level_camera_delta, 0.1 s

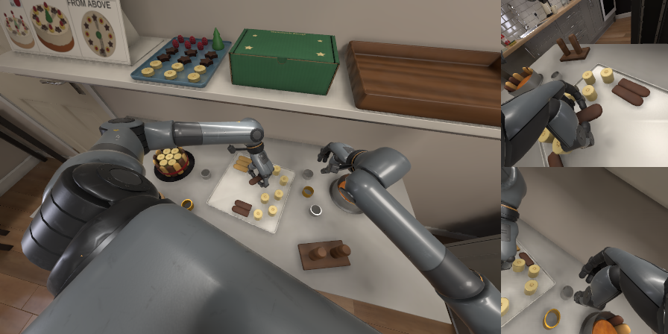R 255 476 332, -13 98 13, 9 -12 99, 27, tips 17 25 124, 25 68 125, 6 69 125, -13 40 67. L 28 606 344, -19 98 -6, -74 -11 66, 12, tips 17 -26 107, 26 -65 109, 6 -44 70, -13 -40 62. Base. Head 30 56. Camera 660, 0 83 56, 100 0 0

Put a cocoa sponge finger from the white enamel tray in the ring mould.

R487492508502495503501t500500500i500500500m500500500r500500500 L534485499491474524498t500499499i500502499m500500500r500500500 B500500500
